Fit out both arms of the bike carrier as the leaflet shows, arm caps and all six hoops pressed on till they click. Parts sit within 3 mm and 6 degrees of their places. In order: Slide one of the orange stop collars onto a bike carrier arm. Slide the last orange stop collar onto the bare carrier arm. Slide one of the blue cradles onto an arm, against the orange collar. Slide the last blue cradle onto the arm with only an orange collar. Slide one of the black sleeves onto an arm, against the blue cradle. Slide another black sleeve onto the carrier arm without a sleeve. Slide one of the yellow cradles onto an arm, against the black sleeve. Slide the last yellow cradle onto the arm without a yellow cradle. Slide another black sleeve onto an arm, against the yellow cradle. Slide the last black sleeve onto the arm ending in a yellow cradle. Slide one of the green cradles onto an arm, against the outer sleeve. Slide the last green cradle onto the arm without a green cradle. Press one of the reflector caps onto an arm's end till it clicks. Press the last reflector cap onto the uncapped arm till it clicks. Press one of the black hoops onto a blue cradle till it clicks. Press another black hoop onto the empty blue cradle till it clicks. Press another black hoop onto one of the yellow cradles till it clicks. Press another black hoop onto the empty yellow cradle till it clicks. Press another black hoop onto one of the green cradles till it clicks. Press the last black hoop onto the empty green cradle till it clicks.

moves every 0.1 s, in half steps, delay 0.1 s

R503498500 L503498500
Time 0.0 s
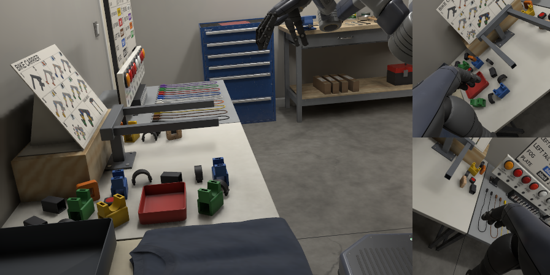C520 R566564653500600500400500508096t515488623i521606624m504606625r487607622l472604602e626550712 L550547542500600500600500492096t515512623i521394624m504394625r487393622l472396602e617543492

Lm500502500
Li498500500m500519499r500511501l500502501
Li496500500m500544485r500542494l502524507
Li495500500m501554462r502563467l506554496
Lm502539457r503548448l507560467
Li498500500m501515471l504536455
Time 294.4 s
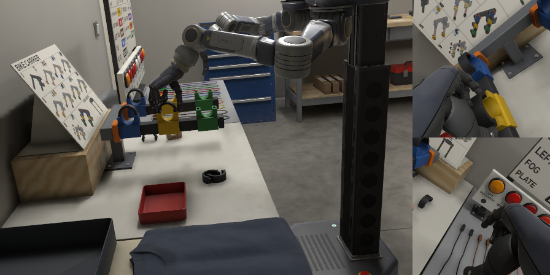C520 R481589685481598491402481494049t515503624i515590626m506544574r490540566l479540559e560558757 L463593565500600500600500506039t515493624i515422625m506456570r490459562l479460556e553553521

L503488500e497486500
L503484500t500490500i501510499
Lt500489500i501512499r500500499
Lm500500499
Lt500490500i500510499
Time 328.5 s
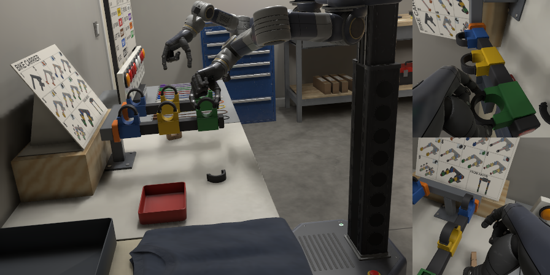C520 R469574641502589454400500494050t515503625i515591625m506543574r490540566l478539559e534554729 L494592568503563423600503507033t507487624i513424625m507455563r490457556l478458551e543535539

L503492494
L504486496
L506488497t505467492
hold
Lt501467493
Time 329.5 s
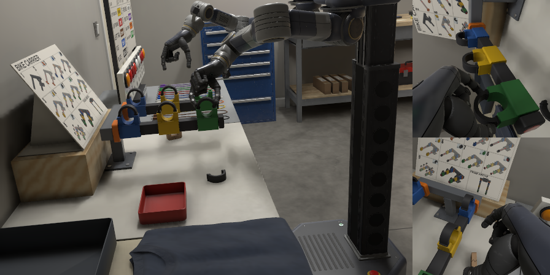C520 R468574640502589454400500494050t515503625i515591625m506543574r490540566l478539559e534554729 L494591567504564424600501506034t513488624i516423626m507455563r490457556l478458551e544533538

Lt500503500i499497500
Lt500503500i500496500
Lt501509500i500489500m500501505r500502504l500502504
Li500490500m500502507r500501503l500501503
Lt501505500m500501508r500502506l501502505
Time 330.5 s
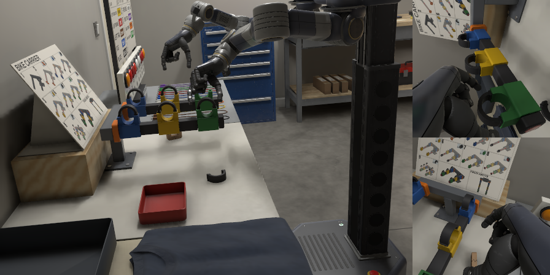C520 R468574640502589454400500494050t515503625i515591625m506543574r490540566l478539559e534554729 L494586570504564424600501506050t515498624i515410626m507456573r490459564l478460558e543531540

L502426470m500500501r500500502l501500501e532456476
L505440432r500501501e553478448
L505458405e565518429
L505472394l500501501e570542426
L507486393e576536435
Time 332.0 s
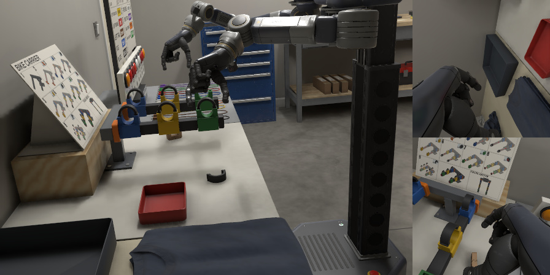C520 R468574640502589454400500494050t515503625i515591625m506543574r490540566l478539559e534554729 L497573507504565424600501506049t515497624i515410626m506456574r490460566l479461560e590537510

L503498503
hold
hold
hold
L503498506
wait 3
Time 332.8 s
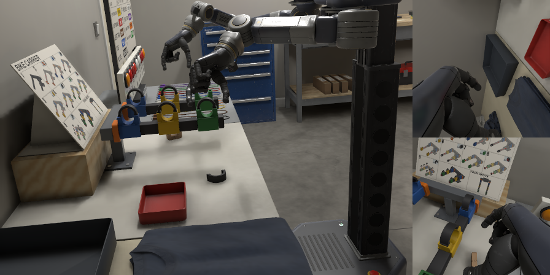C520 R468574640502589454400500494050t515503625i515591625m506543574r490540566l478539559e534554729 L497573508504564424600501506049t515497624i515410626m506456574r490460566l479461560e590537510

B500502500
B500508500
B500517500
B499527500
B499535500
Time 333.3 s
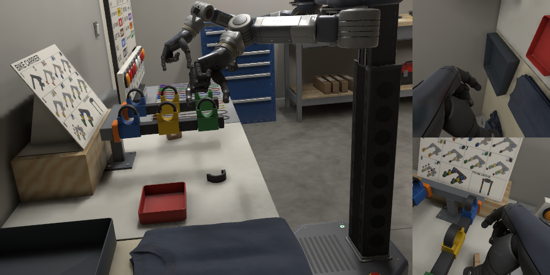C520 R469574634502589454400500494050t515503625i515591625m506543574r490540566l478539559e534554722 L498573502504564423600501506049t515497624i515410626m506456574r490460566l479461560e591537503

B499542501
B499549501
B499555500
B499558500
B499561501
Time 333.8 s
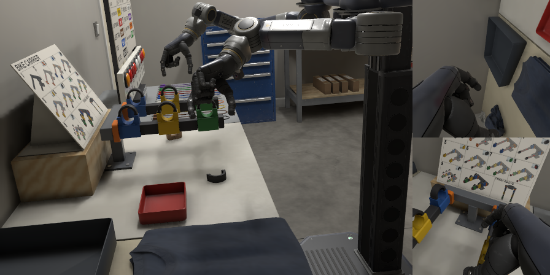C520 R471574606502589454400500494050t515503625i515591625m506543574r490540566l478539559e536554695 L500573474504564424600501506049t515497624i515410626m506456574r490460566l479461560e593537476

B499564501
B499564500
B499563500
B499561501
B499558501
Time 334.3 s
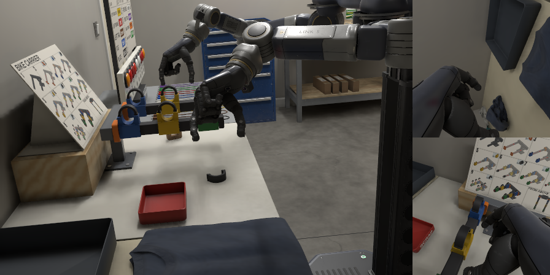C520 R474574570503589454400500494050t515503625i515591625m506543574r490540566l478539559e539554660 L503573438504565424600501507049t515497624i515410626m506456574r490460566l479461560e596537441

B499553500
B499547500
B499540500
B500533500
B500524500
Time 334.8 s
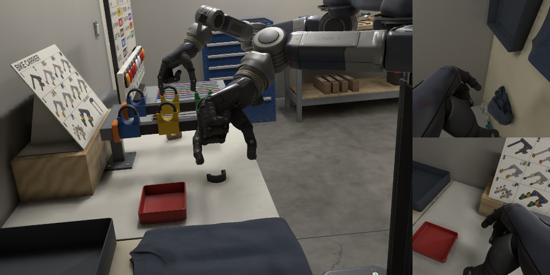C520 R476574545503589454400500494050t515503625i515591625m506543574r490540566l478539559e541554635 L505573413504565424600501507049t515497624i515410626m506456574r490460566l479461560e598537416

B500515501
B500507501
hold
hold
hold
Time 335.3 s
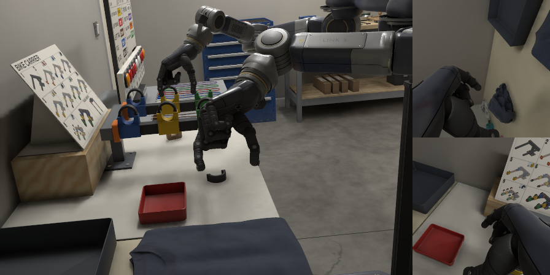C520 R476574542503589454400500494050t515503625i515591625m506543574r490540566l478539559e541554631 L506573410505564424600501507049t515497624i515410626m506456574r490460566l479461560e598537412

hold
hold
hold
hold
hold
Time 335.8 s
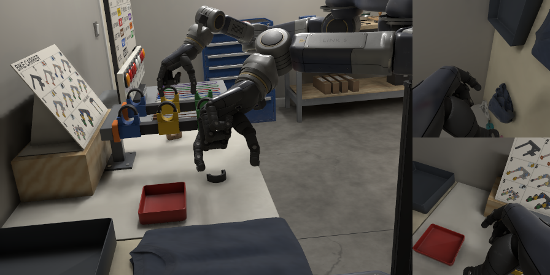C520 R476574541503589454400500494050t515503625i515591625m506543574r490540566l478539559e541554631 L506573409505565424600501507049t515497624i515410626m506456574r490460566l479461560e598537412

R508508500504498502500i500499500
R514520495511496503500t501508500i501492500m500500499r500500499l501500499
R524534488518494505500t500502500i500497500m500500501r500500501l501500500
R532546484527492508500t500507500i500493500m500500499r500500499
R535550484531492510500t500499500i500502500m500500501r500500501
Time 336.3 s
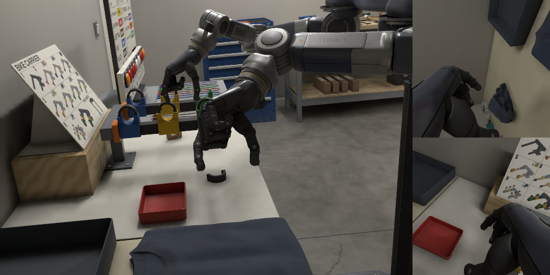C520 R480581539501594467401497489042t515507625i515585625m506543574r490540566l479539559e539553629 L506573410505564424600501507049t515497624i515410626m506456574r490460566l479461560e598537412

R535550484532490508500e485482478
R535548484532490508500
R533548486532490508500
R532548484532490508500
R530546485534490510500
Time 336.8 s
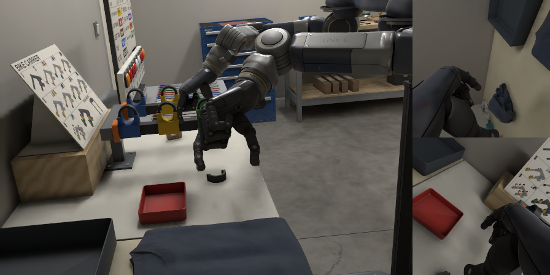C520 R489595536495600497403494478044t515506625i515587625m506543575r490540566l479539559e535550621 L506573409505564424600501507049t515497624i515410626m506456574r490460566l479461560e598537412

R530546485534490510500e480488453
R532546487532490508500e482492448
R532546487532490508500e484496444
R532548487532490508500e485502440
R530550488532490508500e488508434
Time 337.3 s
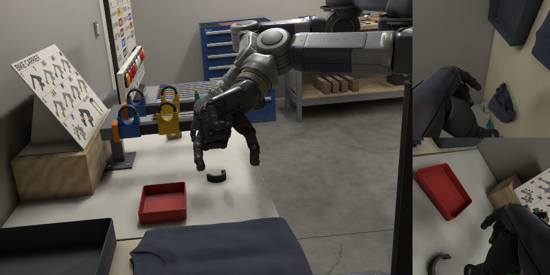C520 R496609533485595527406495467044t515506625i515587625m506543575r490540566l479539559e530549606 L506573409505564424600501507049t515497624i515410626m506456574r490460566l479461560e598537412

R532552487532490508500e491514432
R531556490534490510500e494518429
R530562494532490508500e498522431
R523564501529492508500e502526441
R512564510527492508500e504528455
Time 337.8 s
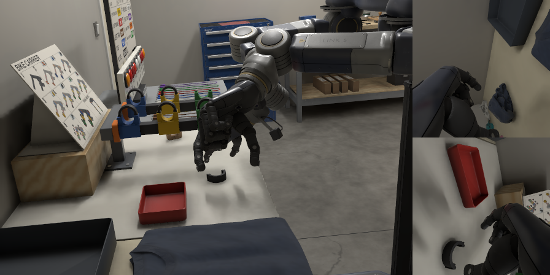C520 R503624531474581553409499458044t515506625i515588625m506543575r490540566l479539559e529554589 L506573409505564424600501507049t515497624i515410626m506456574r490460566l479461560e598537412

R505552517e504522480
R499534520504498502500e503518500
R498516513e501510507
hold
R501498501
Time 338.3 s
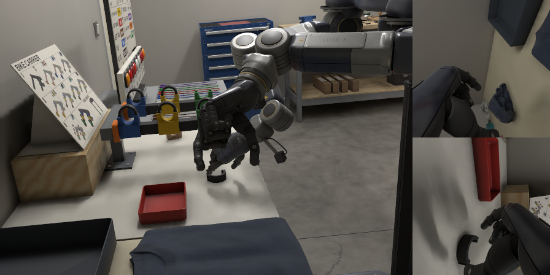C520 R503633535471576558410500456044t515506625i515587625m506543575r490540566l479539559e530558587 L506573410505564424600501507049t515497624i515410626m506456574r490460566l479461560e598537412

hold
R501500501
R498508507
R494516514500502500500
R491522519
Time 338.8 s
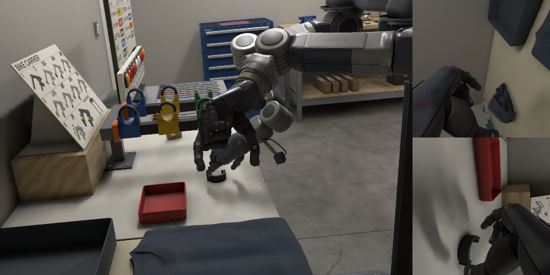C520 R502635536472577558410500456044t515506625i515587625m506543575r490540566l479539559e530559587 L506573409505565424600501507049t515497624i515410626m506456574r490460566l479461560e598537412

R491524522
R492524521
R494520517
hold
R501502504
